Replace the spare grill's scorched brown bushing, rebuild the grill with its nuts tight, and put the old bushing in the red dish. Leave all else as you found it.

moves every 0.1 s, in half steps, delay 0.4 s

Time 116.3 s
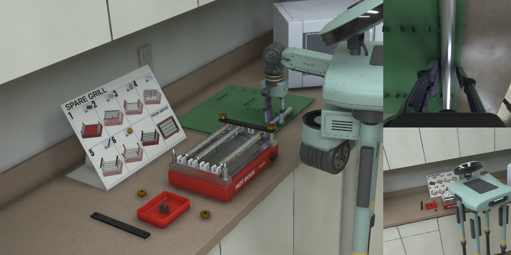C525 R564715722500600500582500443038e641670679

hold
hold
hold
hold
hold
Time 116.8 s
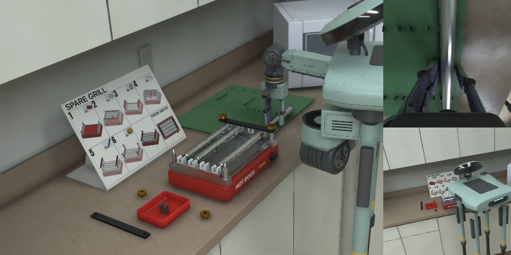C525 R564716722500600500582500443034e642670679

hold
hold
R500494500
R500486500
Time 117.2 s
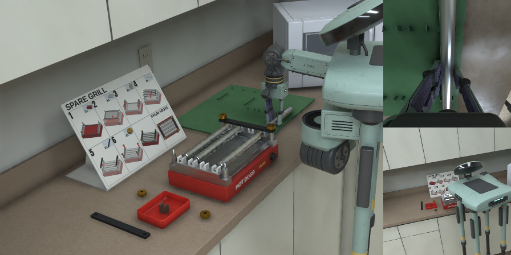C525 R564715722500600500582500443024e642670679

R500478500
R500474500
R498478501
R498488501
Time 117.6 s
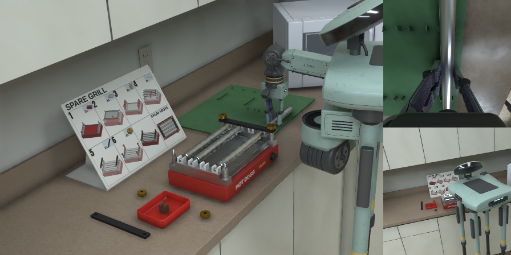C525 R564715722500600500582500443024e641670679

R500496500
hold
hold
hold
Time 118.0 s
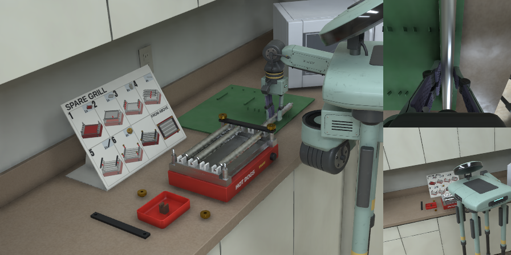C525 R564711722500600500582500443024e641668679

R500486500
R500470500498502501500
R500442500
R499418498
R496404493499500503500
R488406483
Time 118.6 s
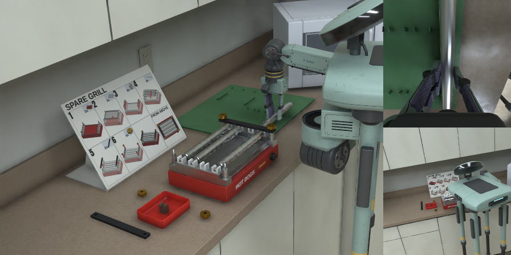C525 R564709722500600500582500443024e640667678

R478424465498500501500e479480507
R468446447e480492510
R458472427498500501500e483504514
R448486409
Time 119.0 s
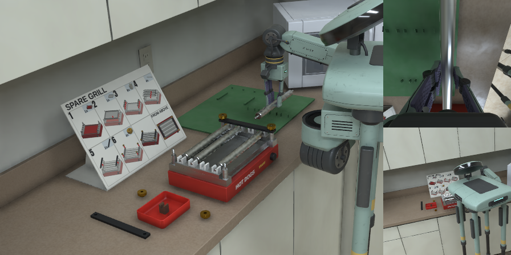C525 R563692721499600499582500442024e637659677

R443496401496500501500
R440500397e475494514
R441500401496500501500e466502524
R441500399497500503500e460502525
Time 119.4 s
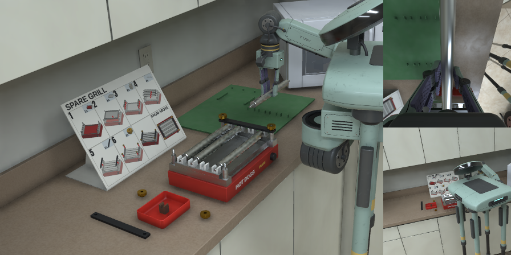C525 R556683709498600498582500442024e634658679

R441500399497502503500e455494523
R441500399e445492524
R441500399496500501500e433492528
R441498399e424496531
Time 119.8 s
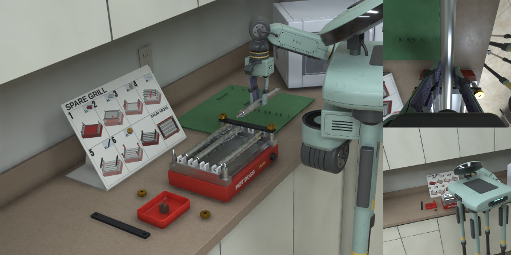C525 R544683688498600497582500442024e627657683

R438498398496500501500e410500533
R441500399497500503500e402502529
R441500401497500503500e403494518
R445500406497500503500
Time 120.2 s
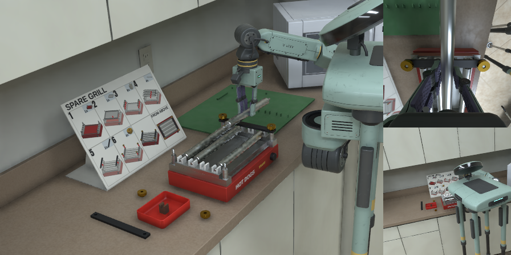C525 R531682665497600496581500442024e614655688

R454508422496500501500
R468518445
R482532470
R489544485
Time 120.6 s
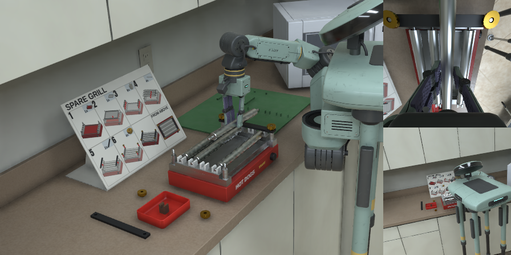C525 R519683645496600495581500442024e595652692

R496542495
R498532501
R501516502
hold
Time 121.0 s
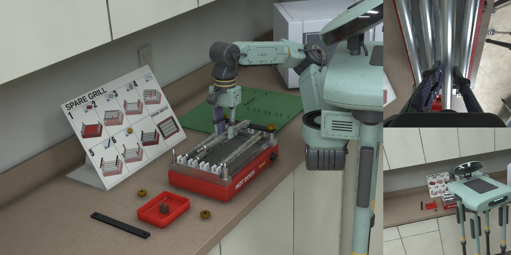C525 R514687637496600494581500442024e588651691

hold
hold
R503498501
R505500503
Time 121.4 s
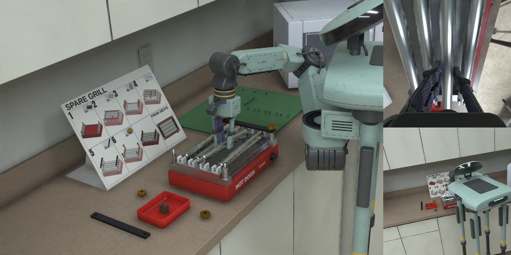C525 R514693637495600493581500442024e589653692

R509500508
R511500513
R512500519
R515502520
R511506515504502499500
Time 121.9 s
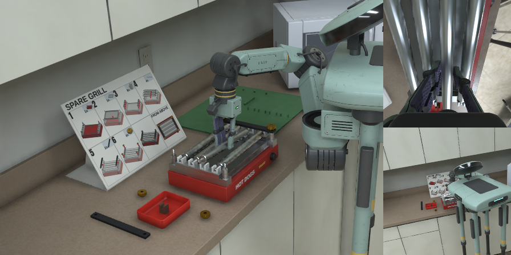C525 R515693638495600493581500442024e590654693

R507512508507500496500
R503516501510500493500
R500516500510500493500
R499510498
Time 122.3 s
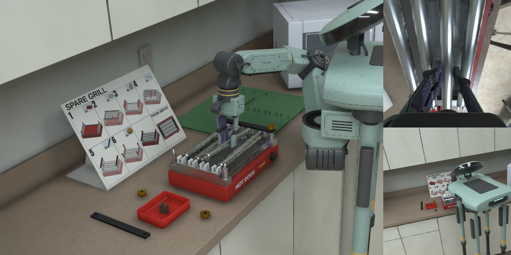C525 R518694641495600494581500441024e593656693

R500504500
hold
hold
R500502500500500500515
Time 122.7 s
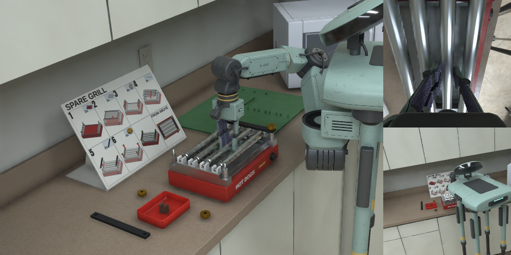C525 R518697642500600500581500441024e591653692

R500502500500500500506
hold
hold
R500494500
R500482500
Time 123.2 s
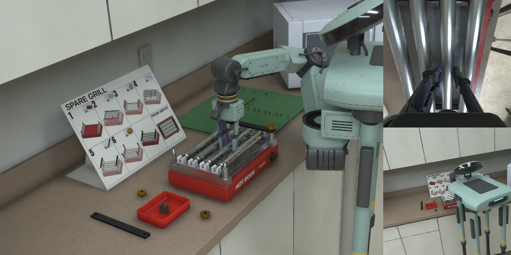C525 R518697642500600500581500442030e591653692

R500462500e491496499
R499444498e478504503
R494442495499496498510e469500501
R484458488499488498500
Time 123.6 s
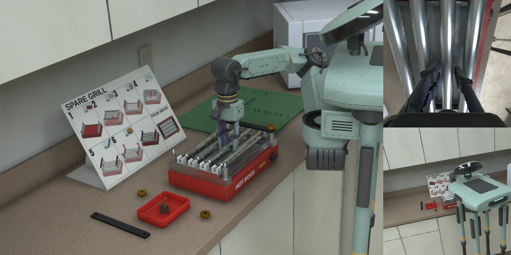C525 R518696642500600500581500442030e591653692

R467476475500476500500
R449490459500464500500
R430498445500458500500
R416500434500456500500
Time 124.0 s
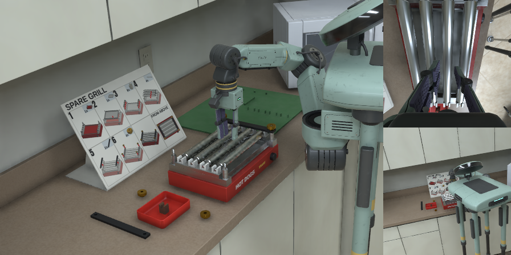C525 R516685641500600500583500444034e585652692

R413500431501456502500
R410500428501456502500
R409500426501454502500
R408502429499456503500
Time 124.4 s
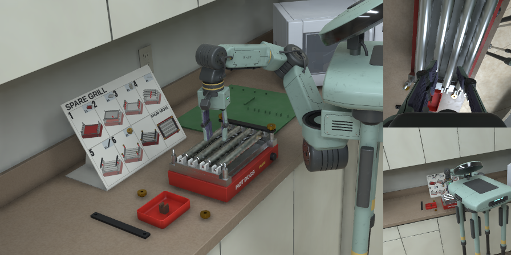C525 R503684630501600500595499469040e567650689

R410504430499456503500
R408506429499456503500
R410510430501456502500
R411516432499456503500
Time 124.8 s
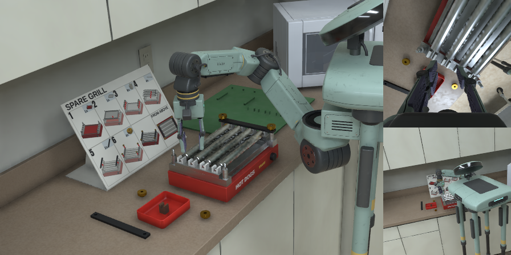C525 R485684616501600500600499500040e544650679

R413522431499456503500
R411528432499456503500
R411530432501456502500
R413532431501456502500
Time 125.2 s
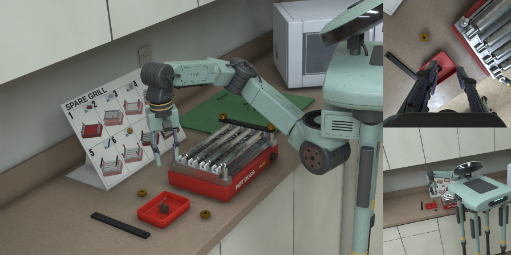C525 R467686602501600500595499531040e525653665

R419540436499456503500
R425554442499454504500
R440568458499460504500
R459576471499470503500
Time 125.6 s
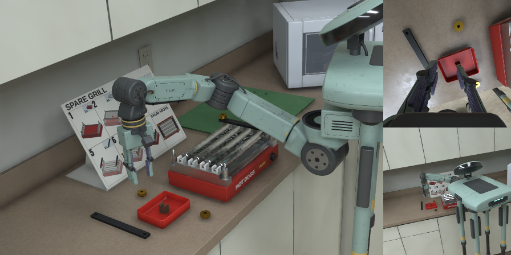C525 R449691588502600500581499558040e510658647

R476570484499482503500
R490554495501490502500
R497530499
hold
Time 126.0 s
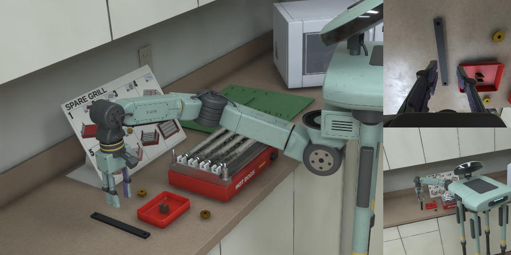C525 R437704578501600500562500578040e503666635

R498502501
hold
hold
R500508500
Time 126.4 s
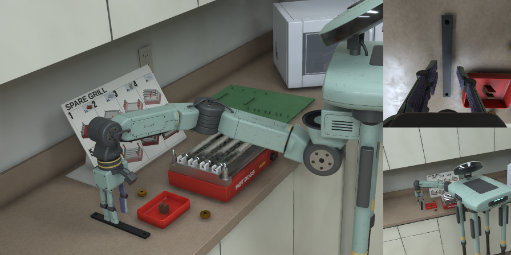C525 R436711577500600500558500581040e502669635

R502516499
R502524499
R500528500
R501526502
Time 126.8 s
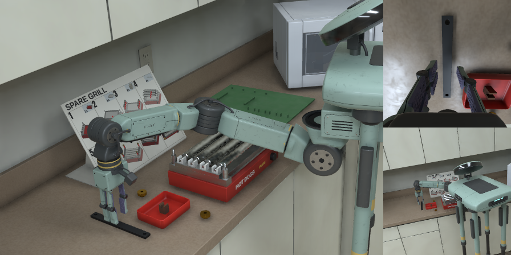C525 R435712577500600500558500581040e502670635

R500522500
R500512500
hold
hold
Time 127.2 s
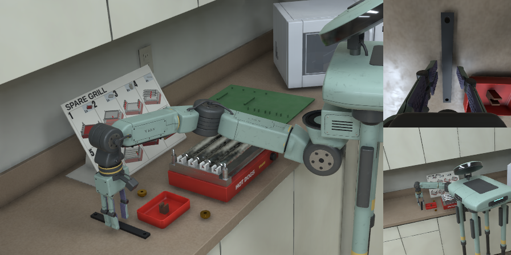C525 R436717577500600500559500581040e501672637

R500500500500500500460
hold
hold
hold
hold
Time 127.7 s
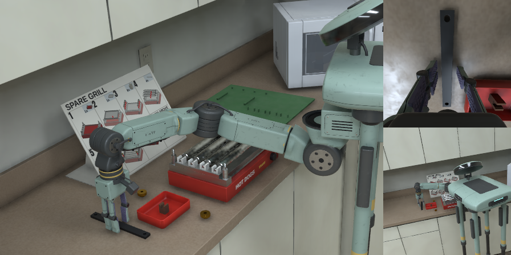C525 R436719577500600500559500581040e501673637

hold
hold
hold
R500498500
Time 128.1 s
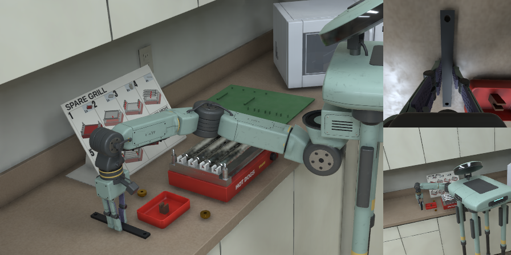C525 R435719577500600500559500581022e501673637

R500490500
R502482499
R502478499
R500478500
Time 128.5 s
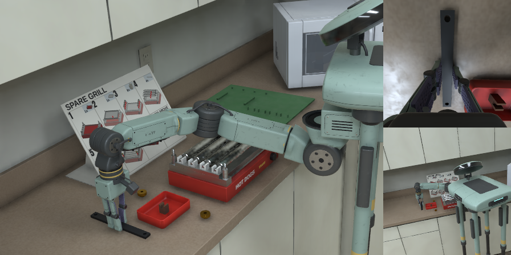C525 R435719577500600500559500581021e501673637

hold
R500494500
R500500500
hold
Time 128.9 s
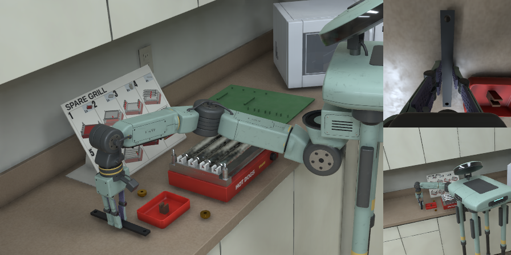C525 R436715577500600500559500581021e502671636

R500498500
R500488500
R500474500
R506450505
R513430508
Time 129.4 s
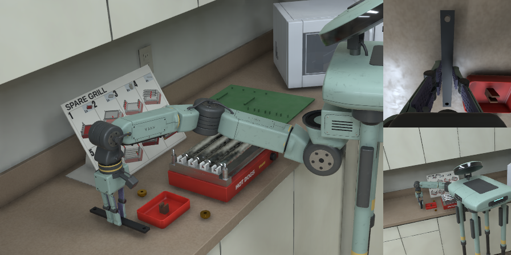C525 R436714577500600500559500581021e502671636

R527422519
R543428530
R565440545
R578454555
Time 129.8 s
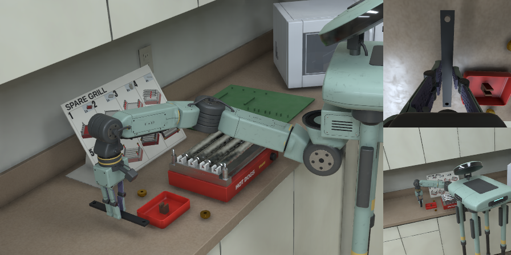C525 R437705578500600500558500581021e503666636

R584466559
R589470562
R589474562
R591474561
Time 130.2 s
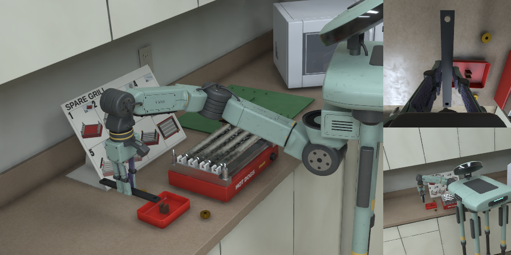C525 R449693586499600500558501581021e509660647

R591480561
R593484563
R589492562
R586496561
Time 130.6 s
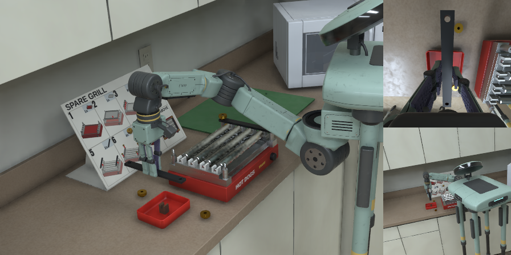C525 R469686600499600500558501581021e521657663

R571500551e560508550
R556504539e550506539
R534510523e534500523
R518514511e525496513
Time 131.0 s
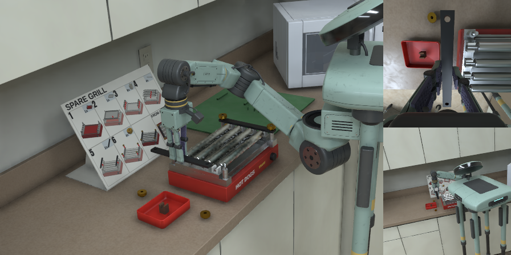C525 R485684610499600500558501581021e535658678

Re514492504
hold
hold
hold
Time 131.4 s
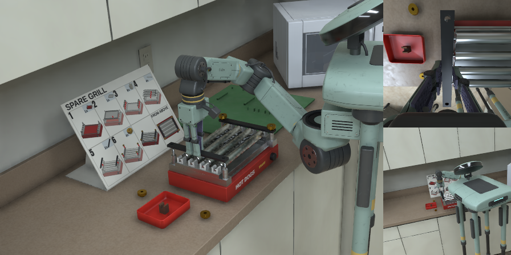C525 R493686616500600500559500581021e543658683

R498508501
R498514501
R498518501
R500520500
R500524500
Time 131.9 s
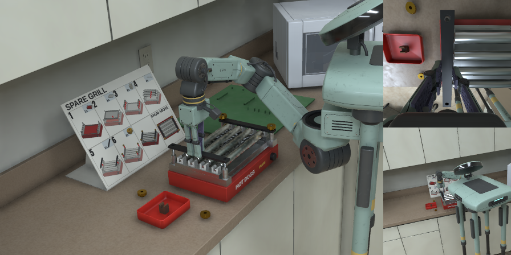C525 R493687616500600500559500581021e544658684

R500522500
R500514500
hold
hold
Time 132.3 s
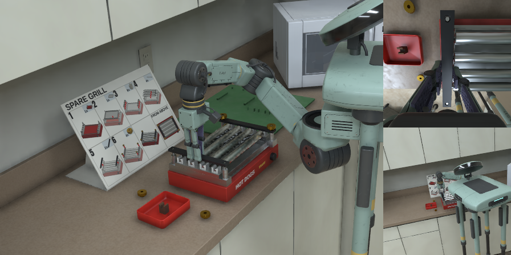C525 R493691616500600500559500581021e544660685

R500502500500500500514
R500502500500500500511
hold
hold
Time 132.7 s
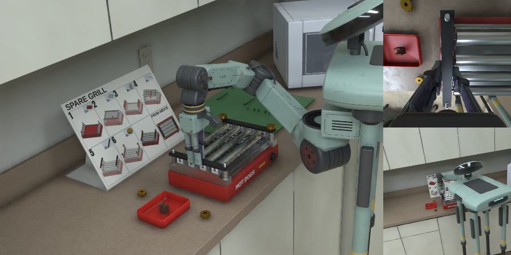C525 R493693616500600500559500581021e544661685

R500498500
R500488500
R500476500
R497464499
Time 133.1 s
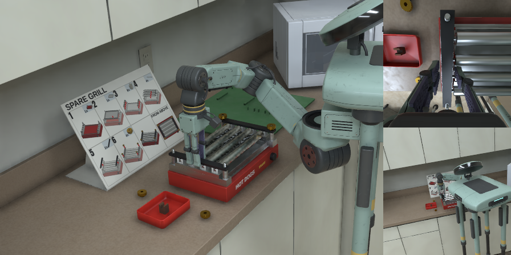C525 R493693616500600500559500581032e544661685

R494458500500498500510
R479468500500496500500
R462482499500492500500
R436496497500486500500
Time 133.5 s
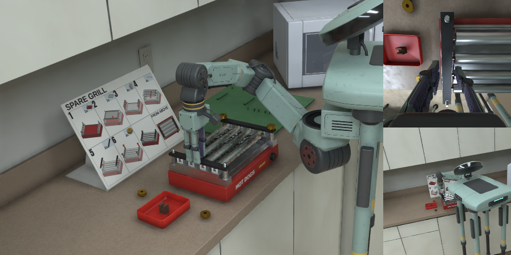C525 R493689616500600500559500581032e544659684

R413500498500482500500
R399502499500480500500
R394502498501480502500
R392504497501480502500
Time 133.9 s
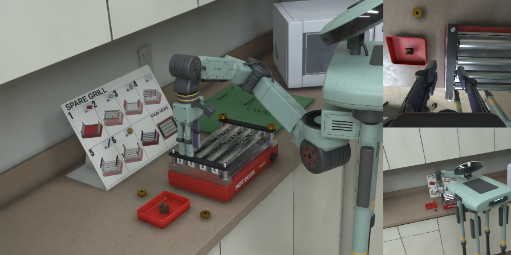C525 R485684616500600500554500584042e539658680

R399512499501480502500
R413528498501480502500
R430546499501480504500e471516476
R454568500501480504500e490510495
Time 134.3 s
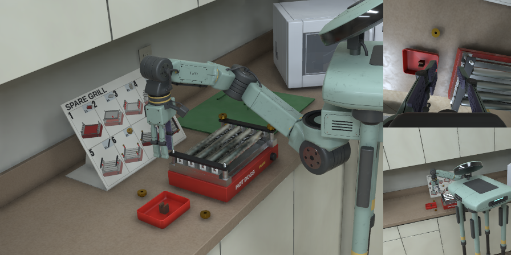C525 R464684616501600499541500591042e526659671

R473584500501480502500e501518510
R489590499499480503500
R496586501499480503500
R501562502501484502500
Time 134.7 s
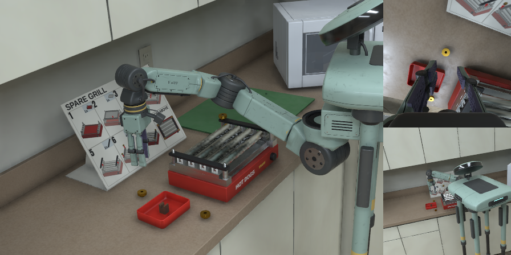C525 R449695616501600500527500596042e519662664

R500538500500488500500
R501516497
hold
hold
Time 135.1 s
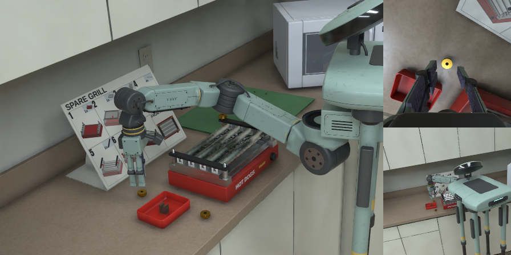C525 R448710616500600500515500599042e519669668

R500500500
R498502501
R498508501
R500514500
R501520502
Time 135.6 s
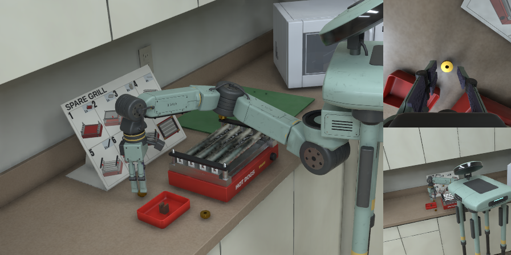C525 R449712615500600500513500599042e519670668

R501524502
R500524500
R500518500
R500510500
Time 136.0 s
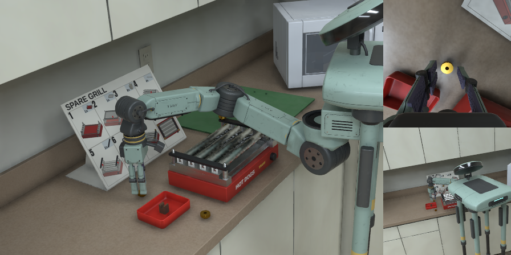C525 R448714616500600500513500599042e519671669

hold
hold
R500500500500500500460
R500500500500500500460
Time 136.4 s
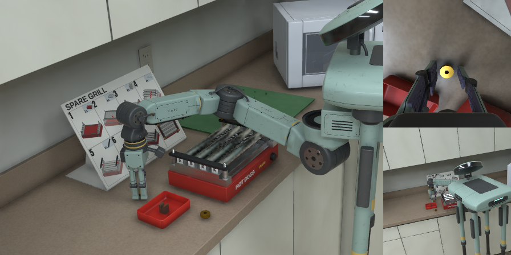C525 R448718616500600500513500599042e519673670

R500500500500500500460
R500500500500500500462
hold
hold
hold
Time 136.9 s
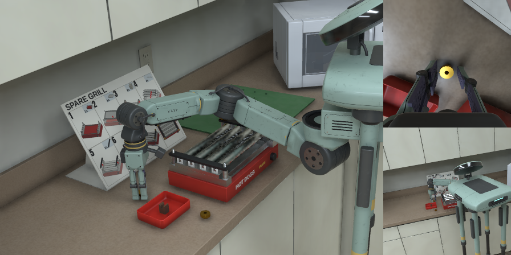C525 R448718616500600500513500599035e519673670

hold
R500498500
R500492500
R500484500
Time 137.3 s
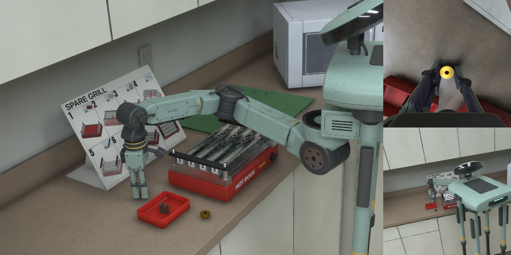C525 R448718616500600500513500599026e519673670

R500480500
R500482500
R500488500
hold
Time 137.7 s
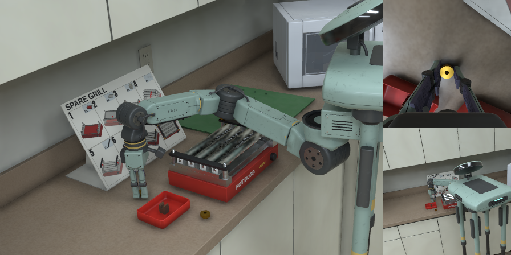C525 R448717616500600500513500599026e519673669

hold
hold
R500486500500496500500
R500468500500490500500
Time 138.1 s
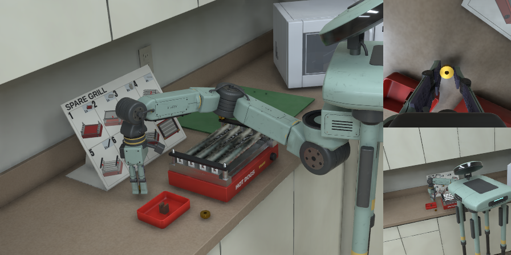C525 R448714616500600500513500599026e519671669

R500440500501484502500
R502416499501480502500
R507400502500476500500
R515400508500476500500
R531420519500478500500
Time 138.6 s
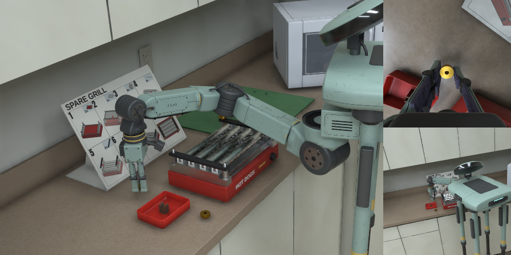C525 R448710616500600500508500600026e519669668

R551440530502478499500
R574468541499476498500
R587484548499476498500
R584496547499478498500
